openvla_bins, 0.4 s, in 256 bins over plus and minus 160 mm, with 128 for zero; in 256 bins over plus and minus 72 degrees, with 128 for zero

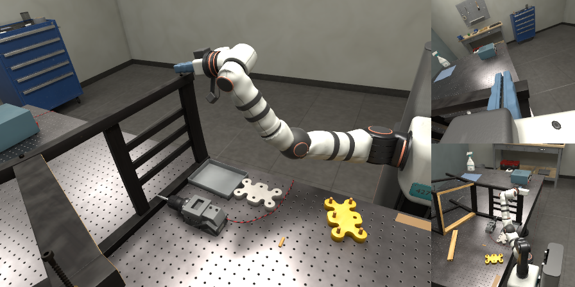R -103 -216 819, -79 -8 61, 56 -50 66, 3. Camera 627, -10 -82 -56

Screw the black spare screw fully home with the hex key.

128 128 128 126 118 123 0
